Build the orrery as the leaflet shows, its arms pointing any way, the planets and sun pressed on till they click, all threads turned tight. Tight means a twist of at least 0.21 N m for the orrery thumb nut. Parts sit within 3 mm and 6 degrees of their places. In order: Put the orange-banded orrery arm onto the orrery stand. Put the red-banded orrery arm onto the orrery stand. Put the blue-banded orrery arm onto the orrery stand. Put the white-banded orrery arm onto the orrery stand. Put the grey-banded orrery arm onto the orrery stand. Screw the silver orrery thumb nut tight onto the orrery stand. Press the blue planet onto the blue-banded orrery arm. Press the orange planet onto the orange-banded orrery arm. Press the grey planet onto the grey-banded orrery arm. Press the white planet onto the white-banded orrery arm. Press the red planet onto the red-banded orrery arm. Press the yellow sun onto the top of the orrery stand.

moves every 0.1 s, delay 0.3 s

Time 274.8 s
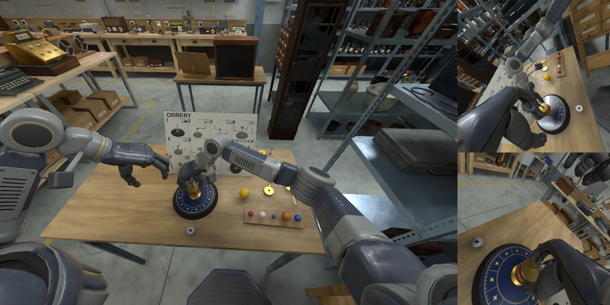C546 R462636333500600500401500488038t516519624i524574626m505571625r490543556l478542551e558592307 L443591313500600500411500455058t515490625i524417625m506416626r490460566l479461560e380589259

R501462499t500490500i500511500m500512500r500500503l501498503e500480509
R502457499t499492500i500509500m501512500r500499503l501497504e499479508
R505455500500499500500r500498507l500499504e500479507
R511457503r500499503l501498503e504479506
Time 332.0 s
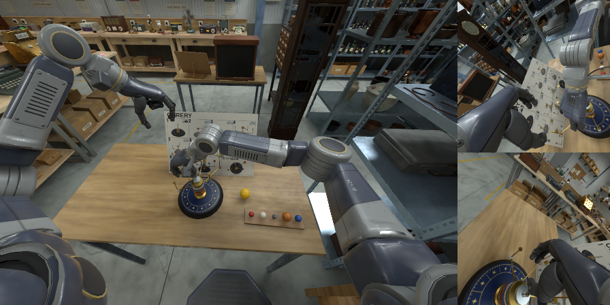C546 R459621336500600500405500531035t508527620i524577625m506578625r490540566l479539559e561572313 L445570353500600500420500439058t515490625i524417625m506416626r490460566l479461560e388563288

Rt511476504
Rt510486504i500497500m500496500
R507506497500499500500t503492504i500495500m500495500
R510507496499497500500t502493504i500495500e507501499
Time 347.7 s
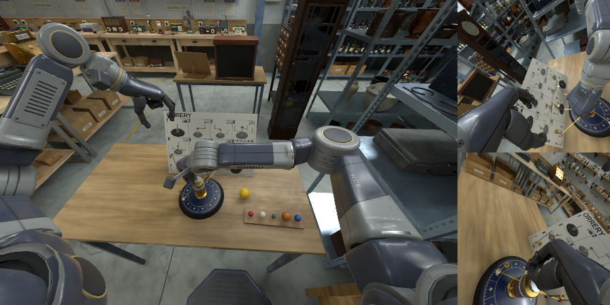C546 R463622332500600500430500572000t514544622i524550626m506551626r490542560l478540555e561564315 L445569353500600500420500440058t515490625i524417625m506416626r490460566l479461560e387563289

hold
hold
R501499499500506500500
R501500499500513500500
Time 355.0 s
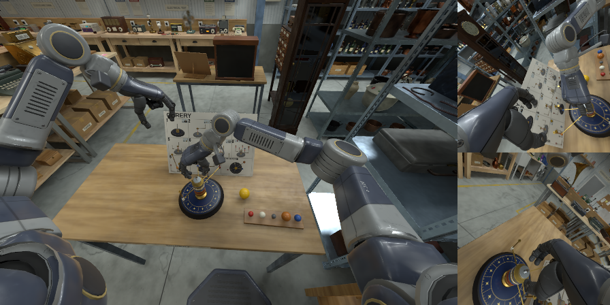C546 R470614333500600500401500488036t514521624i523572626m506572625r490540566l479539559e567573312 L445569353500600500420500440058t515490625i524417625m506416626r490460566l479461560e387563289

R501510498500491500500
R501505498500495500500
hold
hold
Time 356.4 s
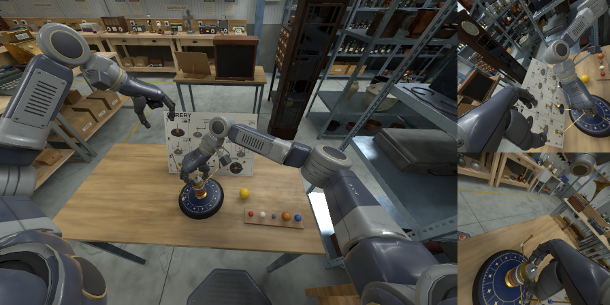C546 R469622333500600500406500465036t514521624i523572626m506572625r490540566l479539559e563577312 L445569353500600500420500440058t515490625i524417625m506416626r490460566l479461560e387563289

R501500498500501500500t501504500i500494500
Rt500506500i500494500m500495500
R501499499500501500500t500505500i500494500m500495500
R501499499500502500500t500500499i500498500m501500500
R501499499501505500500t501514496i499493497m500494497r500500499l500500499
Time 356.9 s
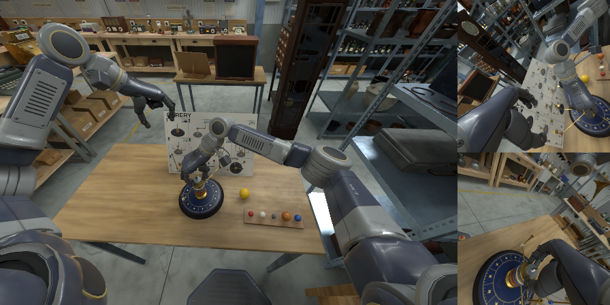C546 R469622332500600500406500466028t515525625i523567626m506568625r490540566l479539559e563577312 L445569353500600500420500440058t515490625i524417625m506416626r490460566l479461560e387563289

R501500499501509500500t503528490i498486495m499488494r500500497l500500497
R501499499500516500500t504537484i497481492m499483492
R501499499500522500500r500500497e513495499
R500499500500524501500t506535485m499482493r500500497l501501498
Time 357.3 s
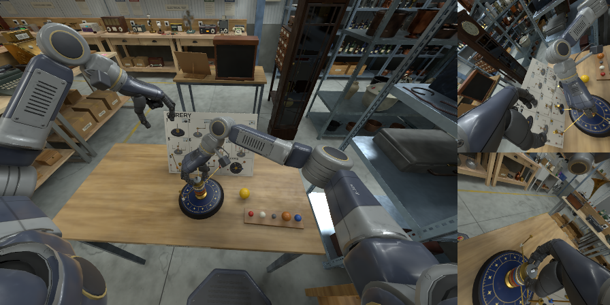C546 R469622332500600500405500469024t515526624i524565626m507566625r490540566l479539559e564577312 L445569353500600500420500440058t515490625i524417625m506416626r490460566l479461560e387563289

R500498500500522501500i497483494m499481492l501501498
R501498500501518500500t510535485r500500497l501501498
R500499501501514500500t512535485r500500497l500500498
R501499501500508500500
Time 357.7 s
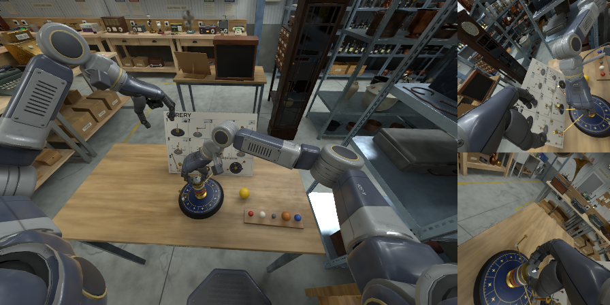C546 R469622332500600500400500498020t511529624i524562625m506566625r490540562l479540556e569576312 L445569353500600500420500440058t515490625i524417625m506416626r490460566l479461560e387563289

Rt515536484r500501497l500500498
hold
hold
R501498501501508500500t516536484r499501499l500501499e501493501
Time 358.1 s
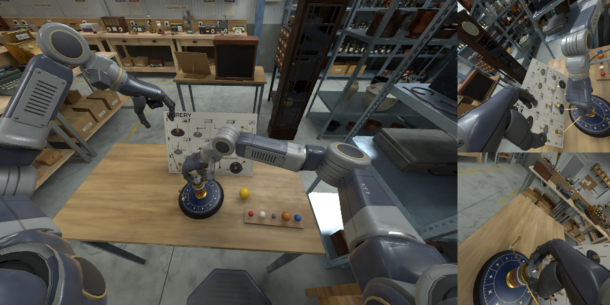C546 R469622332500600500402500518020t508529623i524561625m507566625r490540559l479540553e571574311 L445569354500600500420500440058t515490625i524417625m506416626r490460566l479461560e387563289

R501498501501515500500
R501499501500511500500t517536484m498480491r499501499
hold
hold
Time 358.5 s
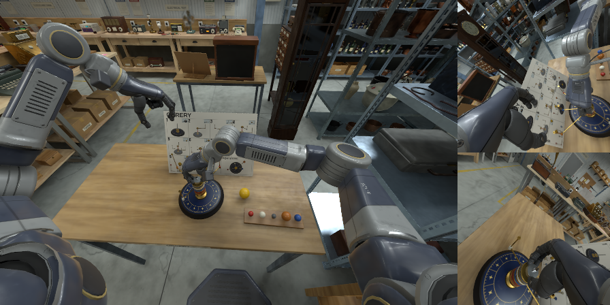C546 R469622332500600500402500522020t509529623i524561625m507566625r490541557l479541552e571573311 L445569354500600500420500440058t515490625i524417625m506416626r490460566l479461560e387563289

R501499500501508500500t517537483i496483493m498481491r500501499
R501499500501514500500
R501498501500511500500
hold
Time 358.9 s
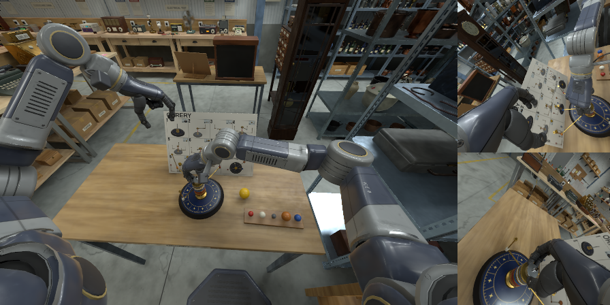C546 R469622332500600500405500531020t511529624i524562625m507566625r490542556l478541551e571573312 L445569354500600500420500439058t515490625i524417625m506416626r490460566l479461560e387563289

hold
Rt512529489i498487495m500486494 Lt500496500i500504500m500505500
Rt504510498i499495499m500495499 Lt500490500i500505500
R501497500t500499500i500501500m500501500 Lt500495500i500505500m500506500
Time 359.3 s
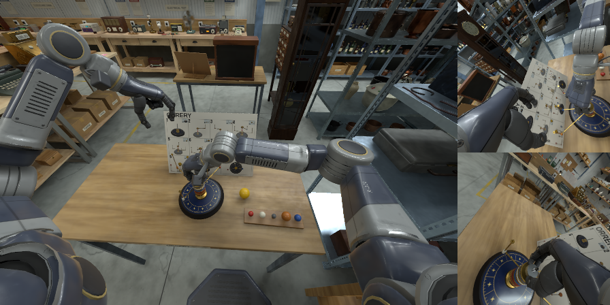C546 R469622332500600500409500543020t513528624i524562625m506565625r490543556l478541551e571572312 L445569354500600500420500440058t515490625i524417625m506416626r490460566l479461560e387563289

R501495500t500498500i499502500m500502500e500494501 Lt500496500i500505500m500506500
R502486500t500497500i499503500m500503500 Lt500497500i500505500m500505500
R503477499t500497500i499503500m500504500 Li500501500m500502499
R507469502t501493500i500508500m500507500r500500503l500499502 Lt500488498i499505499m500505498r500499498l500500498
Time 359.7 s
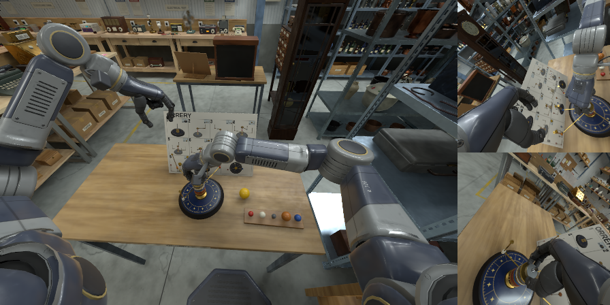C546 R469621332500600500410500543024t513526624i524564625m506566625r490543556l478541551e571572312 L445569354500600500420500440046t515483625i524422625m506422626r490460566l479461560e387563289

R513465507t502495500m500504500r500499504l500498505 Lt500497499i500502500m500503499r500499500l501500500
R525469514t502497500r500498507l500499504e517485496 Lt500490498i499507499m500506499r500500498l500499499
R536475520500501500500t501500500r500499504 Lt500505501i500499501m500498501r500500501l500500501
R542478523r500500504l501500502
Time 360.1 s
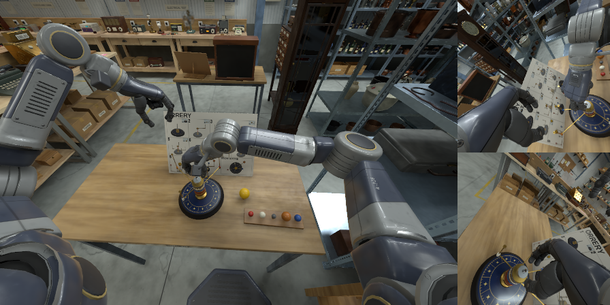C546 R471611334500600500410499543035t513521624i524570625m506572625r490542557l478541552e572567312 L445569353500600500420500440034t515476624i524427625m506428624r490460565l478461559e387563289

R542479523500501500500r500500502 L504500498
R541478523r500500502e522493490 L513505494
R541478522500501499500r500500502l500500502 L523511490500499500500
R542477521r500500502 L535516486
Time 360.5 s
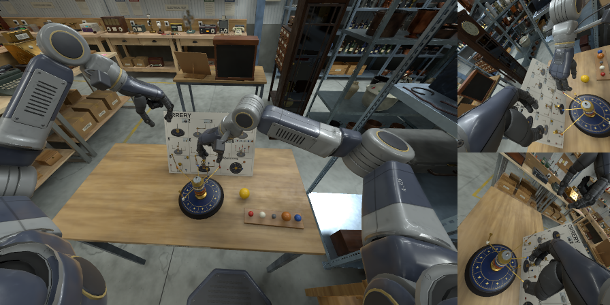C546 R486599343499600500410499545038t515520624i524573625m506573625r490541563l478540556e582562309 L445569353500600500420500439036t515478624i523427626m506427625r490460566l478461559e387563289

R542477521500501500500 L544520483500498500500e506508507
R542477521500502500500r500499501 L548523482e508507509
R542477521500502500500l501499501 L548523481501498500500e511507512
R540477520500502500500 L547523481e513507514
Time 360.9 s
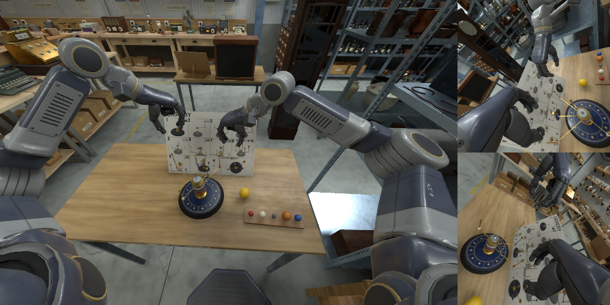C546 R504589353500600501411500546038t515520624i524573625m506573625r490541565l478540559e592559304 L456574349500600500421500439038t515480625i523427626m506427625r490459566l478461559e388565290

R538478518 L546523481500499499500e517505517
R532484514500501500500 L546524481500499499500e521505519
R524491510500501500500 L547524481e524504521
R512496505500501499500 L547523481500499500500e526503522
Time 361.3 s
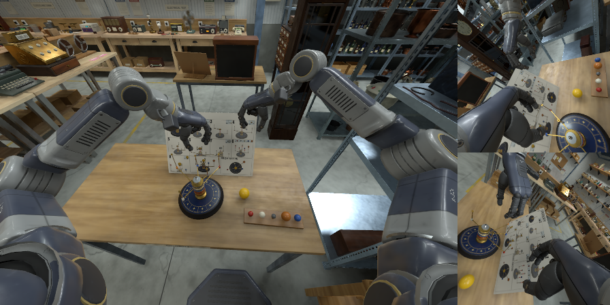C546 R522580363500600500412499548038t515520624i524573625m506573625r490540566l479539560e596556301 L477585341499600500423500436038t515480625i523427626m506427625r490459566l478461559e392568295

R504499501 L546524481500498500500e529505522
L545524481e532507521
L545524481e535508520
L546524481500499499500e540508518
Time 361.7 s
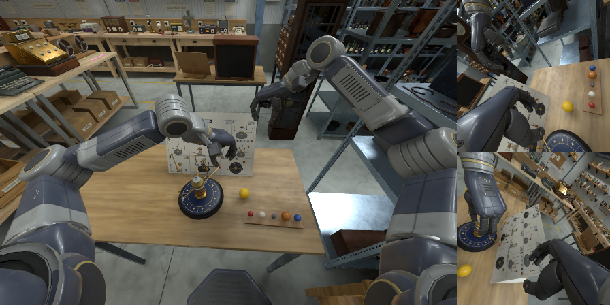C546 R530576367500600500413500549038t515520624i524573625m506573625r490540566l479539560e598554299 L497596333499600500424499435038t515480625i523427626m506427625r490459566l478461559e402570304

R499499499 L546524481e542507516
L545525481e544508513
L545525481501499500500e546510510
L545525481e548512506
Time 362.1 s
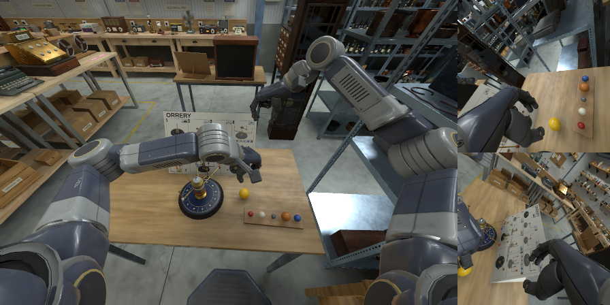C546 R530577367500600500413500549038t515520624i524573625m506573625r490540566l479539560e598554299 L518608325500600499425499434038t515480625i523427626m506427625r490459566l478461559e419573313

L544525481e547512502
L544525481e545511499
L544525481e544510496
L542527481500500499500e543511492
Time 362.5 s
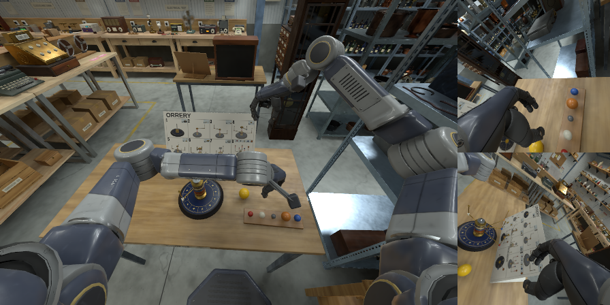C546 R530576367500600500413500549038t515520624i524573625m506573625r490540566l479539560e598554299 L538619317499600500426499433038t515480625i523427626m506427625r490459566l478461559e439576317

L540526482e540512489
L532522486e532510489
L522518490e522508491
L510510495e510503496
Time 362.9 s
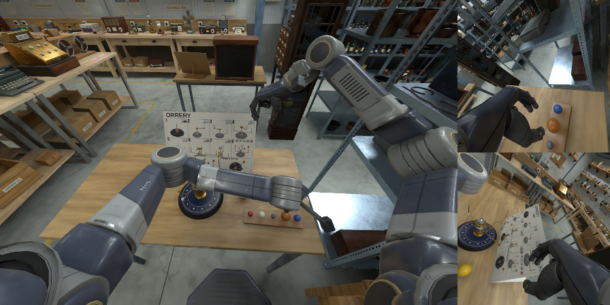C546 R530576367500600500413500549038t515520624i524573625m506573625r490540566l479539560e597554299 L557631309499600500426499433038t515480625i523427626m506427625r490459566l478461559e459581316

Le502501499
hold
hold
hold
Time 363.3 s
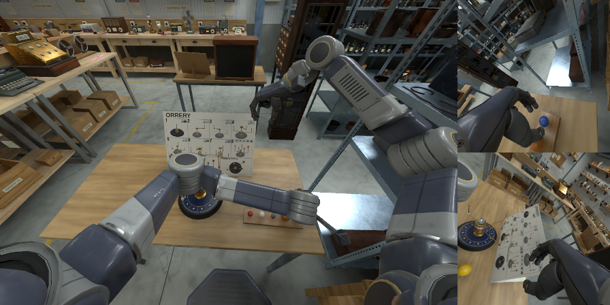C546 R530576367500600500413500549038t515520624i524573625m506573625r490540566l479539560e597554300 L565638306499600500426500433038t515480625i523427626m506427625r490459566l478461559e470584312

hold
R498499498
L498499499
hold
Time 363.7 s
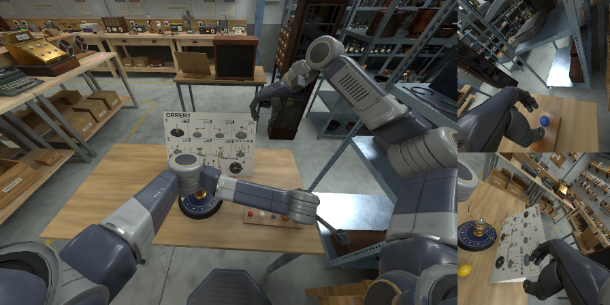C546 R530576367500600500413500549038t515520624i524573625m506573625r490540566l479539560e597554299 L565637306500600500426500433038t515480625i523427626m506427625r490459566l478461559e470584312

hold
hold
L499506498
L499513498
L499517499
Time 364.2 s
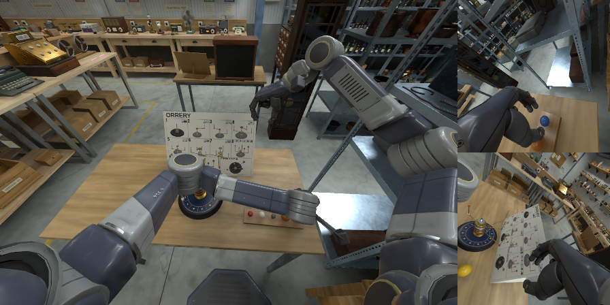C546 R530576367500600500413500549038t515520624i524573625m506573625r490540566l479539560e597554300 L565637306500600500426500433038t515480625i523427626m506427625r490459566l478461559e470584312

L498517500
L498514499
L499509499
L499505499
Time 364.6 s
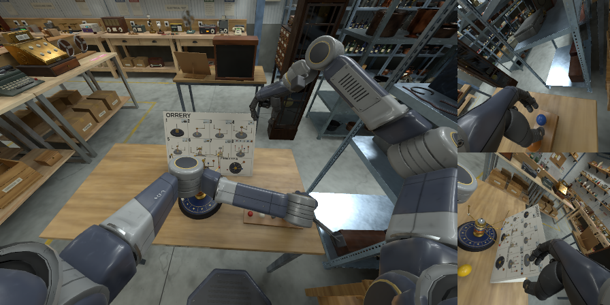C546 R530576367500600500413500549038t515520624i524573625m506573625r490540566l479539560e597554300 L565642306500600500426500433038t515480625i523427626m506427625r490459566l478461559e469587311

hold
hold
hold
Lt500494500i500507500m500505500
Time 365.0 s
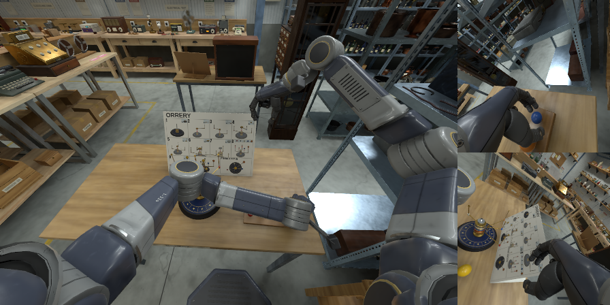C546 R530576367500600500413500549038t515520624i524573625m506573625r490540566l479539560e597554300 L565647306500600500426500433038t515480625i523427626m506427625r490459566l478461559e469589310

hold
Li500507500m500505500
Lt500495500i500507500m500505500
Lt500496500i500507500m500505500
Lt500496500i500502499m500505500
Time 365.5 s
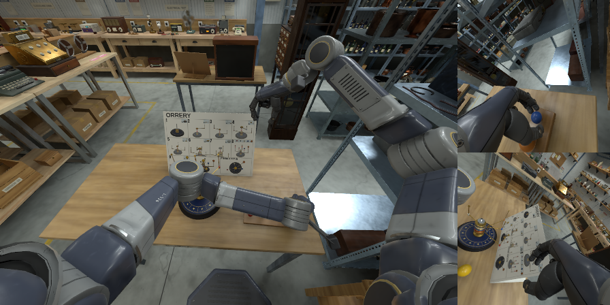C546 R530576367500600500413500549038t515520624i524573625m506573625r490540566l479539560e597554300 L565647306500600500426500433028t515475625i524433626m506431625r490459566l478461559e469589310

Lt499500500m500505500
Lt500496499i500505499m500501500
Lt500494498i500506499m500501499r500500498l501499498
Lr500500497
